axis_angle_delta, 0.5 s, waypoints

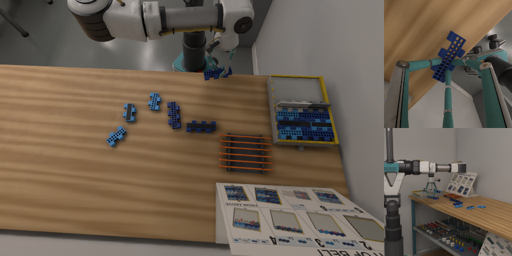R 345 -338 65, 1 -1 -100, -67 75 -1, 24, tips 0 -24 199, 14 8 199, -13 8 199. Base. Camera 511 -807 682, -19 28 -94, 84 54 0

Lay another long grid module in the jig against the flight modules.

position: 4.8 1.2 4.8; rotation: -0.01 0.01 1.00 22.9; gripper: 0.9; thumb: 0.0 1.1 -0.3; index: -1.6 -0.8 -0.7; middle: 1.6 -0.9 -0.7
base: 0.0 0.0 0.0
